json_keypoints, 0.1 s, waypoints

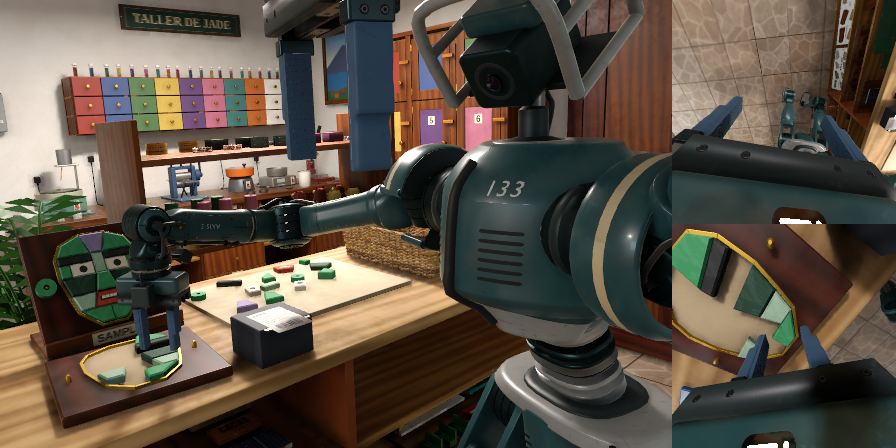R 515 -357 78, 0 0 -100, -86 52 0, 45. L 409 253 423, 0 0 -100, 0 -100 0, 110. Base. Camera 528 572 438, -35 -92 -19, -93 36 -5
{"right": {"points": [514.6, -356.8, 197.8, 542.9, -373.5, 77.8, 487.2, -339.7, 77.7]}, "left": {"points": [408.8, 252.7, 542.9, 408.9, 187.6, 423.0, 408.7, 317.6, 422.9]}, "base": [0.0, 0.0, 0.000]}

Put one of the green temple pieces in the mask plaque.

{"right": {"points": [452.1, -415.4, 241.3, 477.6, -423.6, 121.4, 426.7, -408.0, 121.3]}, "left": {"points": [408.3, 252.4, 542.7, 408.4, 187.4, 422.7, 408.3, 317.4, 422.7]}, "base": [0.3, 0.1, 0.000]}
